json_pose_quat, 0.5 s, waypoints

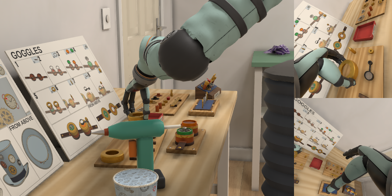R 406 2 406, 0 0 -100, 100 0 0, 81, tips 13 -10 103, 18 89 104, 3 90 105. L 472 186 73, 0 0 -100, -97 25 0, 49, tips 13 -7 105, 21 -68 105, 5 -68 105. Camera -214 1082 374, 57 -79 -22, -81 -58 -3
{"right": {"position": [0.406, 0.002, 0.406], "rotation": [0.001, 0.707, 0.707, 0.001], "gripper": 0.081, "thumb": [0.013, -0.010, 0.103], "index": [0.018, 0.089, 0.104], "middle": [0.003, 0.090, 0.105]}, "left": {"position": [0.472, 0.186, 0.073], "rotation": [0.001, 0.613, -0.790, -0.001], "gripper": 0.049, "thumb": [0.013, -0.007, 0.105], "index": [0.021, -0.068, 0.105], "middle": [0.005, -0.068, 0.105]}}

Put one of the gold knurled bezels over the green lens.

{"right": {"position": [0.405, 0.002, 0.407]}, "left": {"position": [0.372, 0.175, 0.093], "rotation": [0.001, 0.813, -0.583, 0.000], "gripper": 0.034, "thumb": [0.014, -0.019, 0.104], "index": [0.020, -0.063, 0.105], "middle": [0.005, -0.062, 0.104]}}
